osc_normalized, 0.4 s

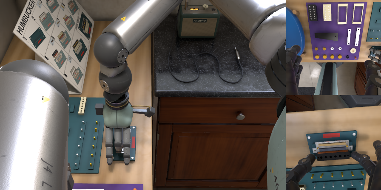R 427 -328 42, 1 1 -100, -9 100 1, 74, tips 0 -47 145, 23 84 142, 0 45 147, -23 85 141. L 485 -28 256, 0 0 -100, 0 -100 0, 126, tips 0 76 145, 23 -74 147, 0 -74 147, -23 -74 147. Base. Camera 311 150 769, 7 -66 -75, -100 -10 0

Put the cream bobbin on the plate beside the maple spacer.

[0.007, -0.002, 0.048, 0.000, 0.000, 0.000, -0.23, 0.000, 0.000, 0.000, 0.000, 0.063, -0.050, 0.000, 0.000, 0.000, 0.000, 0.061, -0.044, 0.000, 0.000, 0.000, 0.000, 0.000, 0.000, -1.00, 0.000, 0.000, 0.000, 0.000, 0.000, 0.000, 0.000, 0.000, 0.000, 0.000, 0.000, 0.000, 0.000, 0.000, 0.000]
